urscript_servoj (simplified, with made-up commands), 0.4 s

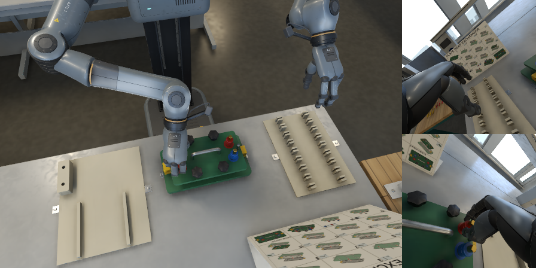R joints 64 45 -79 102 35 -80 99, 623 -82 98, 1 0 -100, 94 -34 1, 14, tips 17 30 123, 25 62 125, 6 61 124, -14 43 57. L joints 33 108 -46 130 49 -38 67, 559 339 239, 18 0 -98, -98 0 -18, 67, tips 16 -5 124, 27 -88 125, 6 -88 125, -13 -40 67. Torso joints 628. Base. Camera 941 -112 803, -50 14 -86, 25 97 2
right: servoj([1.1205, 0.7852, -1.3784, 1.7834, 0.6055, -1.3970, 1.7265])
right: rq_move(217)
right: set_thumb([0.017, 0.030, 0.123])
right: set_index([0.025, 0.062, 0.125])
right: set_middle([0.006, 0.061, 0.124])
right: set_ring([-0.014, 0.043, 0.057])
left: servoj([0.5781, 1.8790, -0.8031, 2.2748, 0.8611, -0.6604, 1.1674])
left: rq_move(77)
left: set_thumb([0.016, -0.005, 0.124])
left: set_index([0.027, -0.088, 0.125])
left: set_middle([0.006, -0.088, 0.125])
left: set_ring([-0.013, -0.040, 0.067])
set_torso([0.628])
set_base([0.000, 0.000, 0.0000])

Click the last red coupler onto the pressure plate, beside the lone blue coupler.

right: servoj([1.1231, 0.7855, -1.3738, 1.7866, 0.6067, -1.4006, 1.7249])
right: rq_move(209)
right: set_thumb([0.017, 0.029, 0.123])
right: set_index([0.025, 0.063, 0.125])
right: set_middle([0.006, 0.062, 0.125])
right: set_ring([-0.013, 0.042, 0.057])
left: servoj([0.5762, 1.8803, -0.8043, 2.2749, 0.8576, -0.6576, 1.1698])
left: set_thumb([0.017, -0.005, 0.124])
set_base([0.000, 0.000, -0.0006])
